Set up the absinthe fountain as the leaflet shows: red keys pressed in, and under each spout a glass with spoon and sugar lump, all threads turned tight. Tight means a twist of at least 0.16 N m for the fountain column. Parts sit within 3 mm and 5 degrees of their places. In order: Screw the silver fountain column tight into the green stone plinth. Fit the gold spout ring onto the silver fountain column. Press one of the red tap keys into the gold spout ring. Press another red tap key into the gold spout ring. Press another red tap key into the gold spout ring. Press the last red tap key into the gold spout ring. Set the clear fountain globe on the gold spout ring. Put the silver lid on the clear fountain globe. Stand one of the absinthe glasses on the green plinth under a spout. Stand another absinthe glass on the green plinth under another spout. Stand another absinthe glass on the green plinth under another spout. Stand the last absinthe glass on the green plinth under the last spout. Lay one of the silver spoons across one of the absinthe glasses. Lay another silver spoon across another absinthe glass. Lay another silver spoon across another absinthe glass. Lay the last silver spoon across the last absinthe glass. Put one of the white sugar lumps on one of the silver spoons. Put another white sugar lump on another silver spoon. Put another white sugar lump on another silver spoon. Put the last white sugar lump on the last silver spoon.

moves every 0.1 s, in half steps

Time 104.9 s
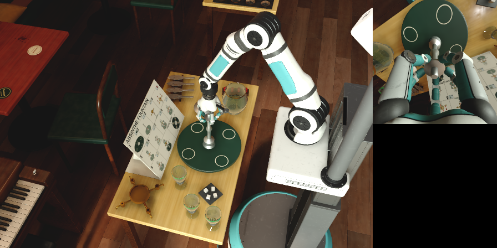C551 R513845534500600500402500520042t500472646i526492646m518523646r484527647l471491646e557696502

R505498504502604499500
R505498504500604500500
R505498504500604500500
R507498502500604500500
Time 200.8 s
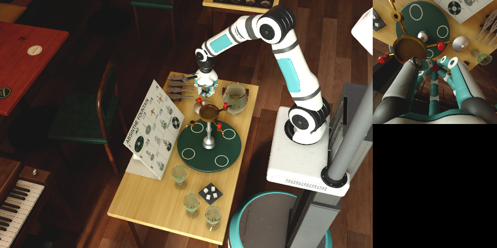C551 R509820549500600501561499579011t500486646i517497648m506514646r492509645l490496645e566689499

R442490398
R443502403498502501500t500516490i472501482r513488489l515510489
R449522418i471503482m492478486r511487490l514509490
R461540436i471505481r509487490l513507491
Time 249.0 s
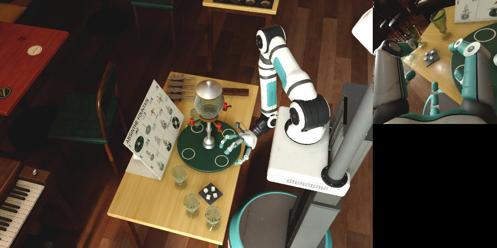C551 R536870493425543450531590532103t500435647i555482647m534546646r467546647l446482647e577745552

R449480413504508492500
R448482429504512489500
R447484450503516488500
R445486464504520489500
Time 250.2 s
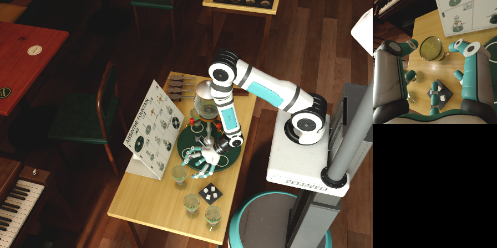C551 R492869479426564481562577516103t500435647i555482647m534546646r467546647l446482647e526728496

R494504502500502500500
R501498502
R503498500
hold
hold
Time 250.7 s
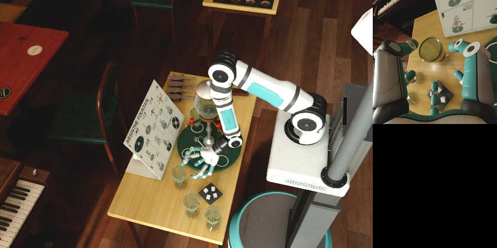C551 R491869479426564482562577515103t500435647i555482647m534546646r467546647l446482647e525728495

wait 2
R504498502
R504500505
R504500505
hold
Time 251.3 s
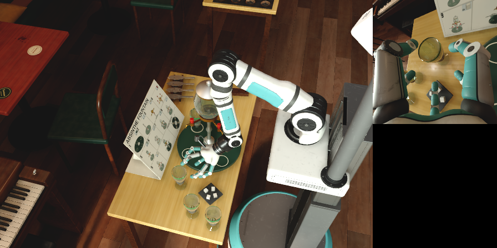C551 R492869479426564482562577515103t500435647i555482647m534546646r467546647l446482647e525728495

hold
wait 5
R490508497
R475520494
R468528492
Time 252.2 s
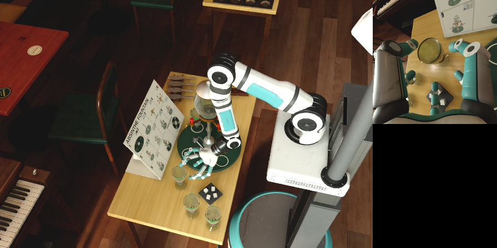C551 R489872479426564482562577515103t500435647i555482647m534546646r467546647l446482647e524730494

R465528491
R470526493
R472524494500498500500
R476522495
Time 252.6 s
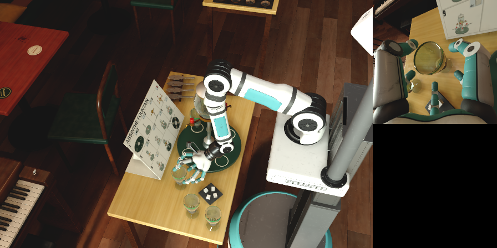C551 R482877477426564482562577515103t500435647i555482647m534546646r467546647l446482647e521736491

R479516496
R490508497
hold
hold
Ri491503500m494492500r506492500l509503500
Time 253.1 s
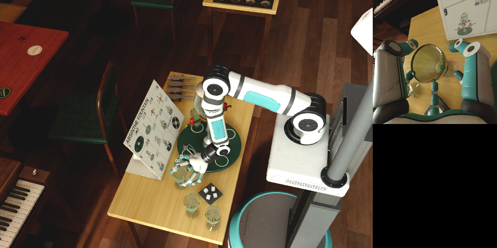C551 R479881476426564481562577516103t500435647i555482647m534546646r467546647l446482647e520739489

Ri495502502m495493501r505493501l505502502
Ri495502502r505493501l505502502
Ri495502502m495494500r505493500l505502502
Ri493502501m495493500r505493500l507502501
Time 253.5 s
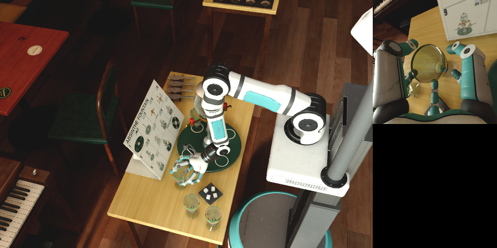C551 R478881476426564481562576516091t500435647i549484648m528539647r472539648l451484649e520739489

Ri493502501m495493500r505493500l508502501
Ri492502500m495493500r505493499l508503500
Ri492503500m495493500r504494499l508503500
Ri491503499l509503499
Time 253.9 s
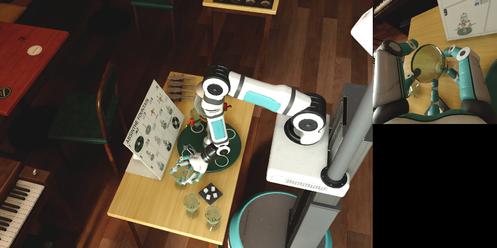C551 R478881476426564481562577516078t500435647i540487649m522531647r478531647l460487649e520739489

Ri491503499l509503499
Ri491503498l510503498
Ri491502499r501499500
R503496500l509502498
R511480501
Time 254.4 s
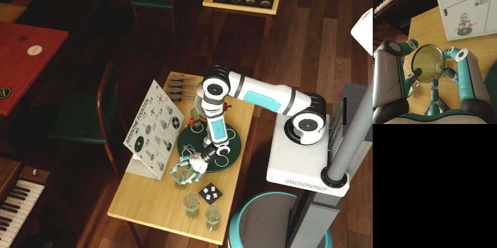C551 R478880476426564481562577516074t500435647i539488650m520528647r479528646l461488650e520738489

R521464501500498500500m500500499
R538458501501494502500
R558460501500490500500
R578466503498488501500
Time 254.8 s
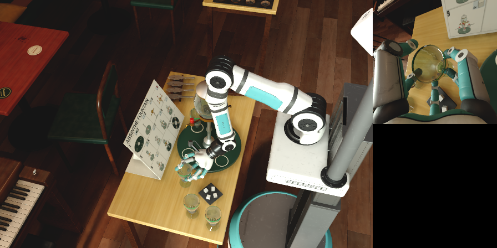C551 R487873476427565479562576519074t500435647i539489650m521529647r479529647l461489650e523731492

R591472503498484501500m499498500
R604478504500482500500m499499500r501498500
R612484505500482500500
R613488509498480501500m499498500
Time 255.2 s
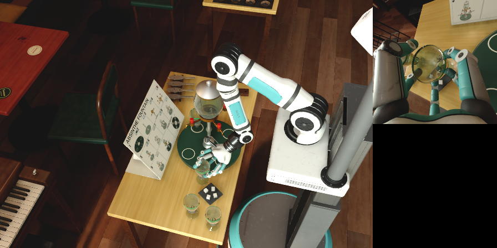C551 R509868476430565470559576526074t500435647i539489650m521528647r479528647l461489650e530729508

R608492516498480501500r501498499
R595496528500482500500
R580498539500484500500
R571500549499484498500
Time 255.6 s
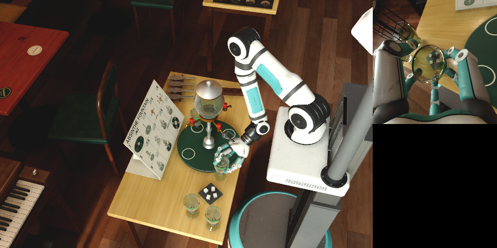C551 R527867480434564462555577533073t500435647i539489650m520528647r480528647l461489650e550731532

R562502571499490498500
R556504593
R548508609500504500500
R537508618500512500500
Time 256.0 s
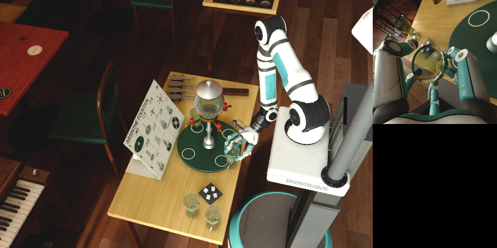C551 R542868500435564458553577535073t500435647i539489650m520528647r480528647l461489650e576728546

R531508620502518499500
R532508617502520499500
R532510614500522500500
R532510614500524500500
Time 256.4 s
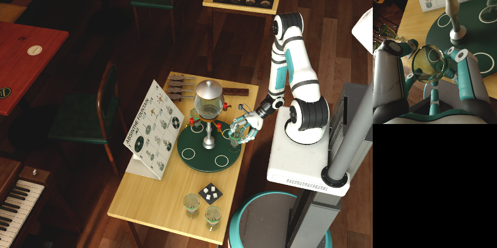C551 R548870523431564467557577528073t500435647i539489650m520528647r480528647l461489650e592728549

R527510608502522499500
R520512598502520499500
R496512571500516500500
R469512544500512500500
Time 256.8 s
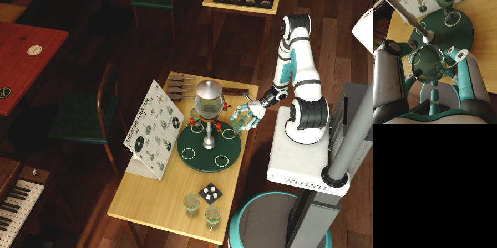C551 R553873547426564478561577518073t500435647i539489650m520528647r480528647l461489650e599732551

R453510518502508499500
R456508501
R472504496
R489500496
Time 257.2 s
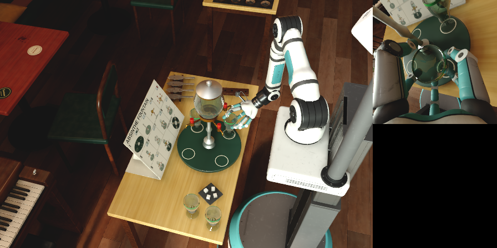C551 R544875551426565481563576516073t500435647i539489650m521528647r480528646l461489650e591734551

hold
hold
R502496499
hold
hold
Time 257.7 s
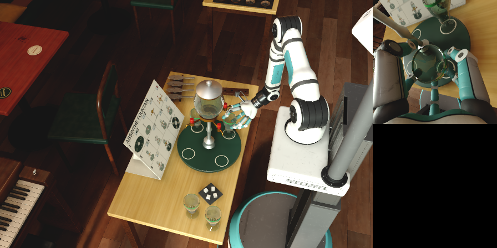C551 R543875550426564482562576516073t500435647i539489650m521528647r480528646l461489650e591733551

hold
hold
R500498497
R499498496
hold
hold
R500498497
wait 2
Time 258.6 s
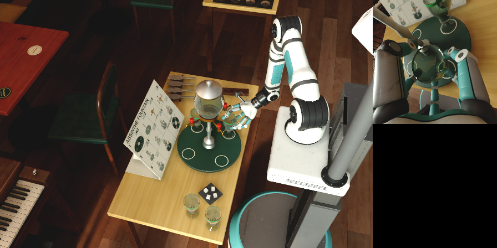C551 R543875550426564482562576516073t500435647i539489650m521528647r480528646l461489650e591734551

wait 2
R502498499500500497500
R503500498501500494500
R502504496
R500506497502500499500
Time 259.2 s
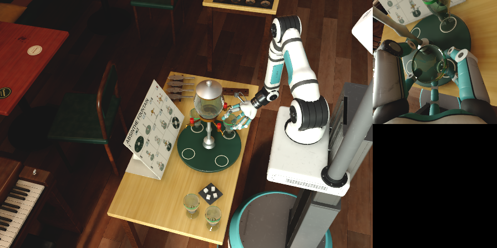C551 R543876550427566482564575516073t500435647i539489650m521528647r480528646l461489650e590733551

R502504499
hold
hold
hold
Ri510497501m505507501r495507501l490497501
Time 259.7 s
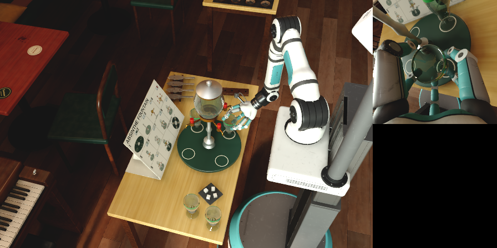C551 R543877550428567482564575516073t500435647i539488650m521528647r480528646l461489650e590734551

Ri511496501l489496501
Ri512496501l488496501
Ri507497499m505507500r495507500l493497499
Ri505498498m504506500r495507500l495498498
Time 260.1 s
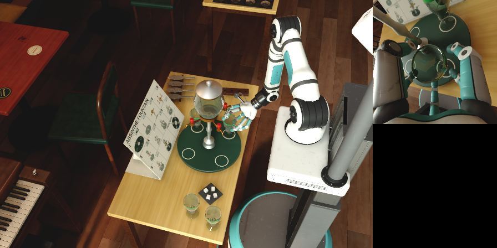C551 R543877550427567482564575516086t500435647i550484651m526536648r474536647l450485650e590734551

Ri505498498m504506499r495507500l496498498
Ri505498498m504506499r495507500l496498498
Ri504498498m504506499r495507499l497498498
Ri502499498m505507499
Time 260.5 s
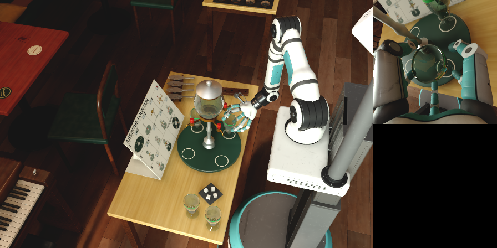C551 R543877550428567482564575516096t500435647i554483649m530542647r469542647l446483648e590734551

Ri500500498
Rm502503500r499502500
hold
R503498498
R518490501
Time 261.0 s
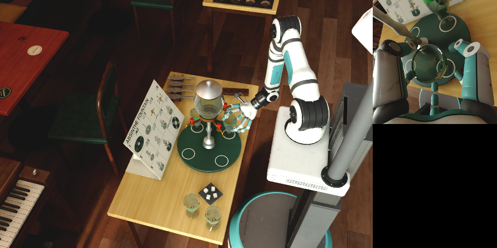C551 R543877550428567482564575516103t500435647i554483647m534546647r466546647l445482647e590734551

R538480504
R552468498502496499500
R557462486502492499500
R553458467503486498500
